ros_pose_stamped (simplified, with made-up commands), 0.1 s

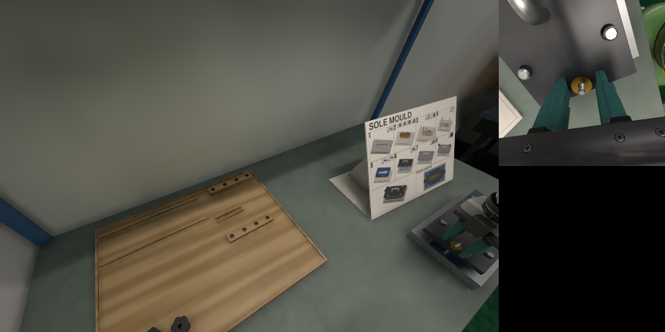R 410 -392 81, 0 0 -100, -93 36 0, 33. Base. Head -35 42. Camera 510 147 538, 61 -42 -67, -57 -82 0
pose: {position: {x: 0.4101, y: -0.3925, z: 0.0806}, orientation: {x: 0.566, y: -0.825, z: 0.001, w: 0.001}}
gripper: {position: 0.0334}
base: {forward: 0.0000, left: 0.0000, turn_left: 0.000}
head: {pan: -0.609, tilt: 0.735}

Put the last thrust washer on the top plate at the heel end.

pose: {position: {x: 0.4107, y: -0.3917, z: 0.0894}, orientation: {x: 0.565, y: -0.825, z: 0.001, w: 0.001}}
gripper: {position: 0.0485}
base: {forward: 0.0001, left: -0.0002, turn_left: 0.000}
head: {pan: -0.607, tilt: 0.735}
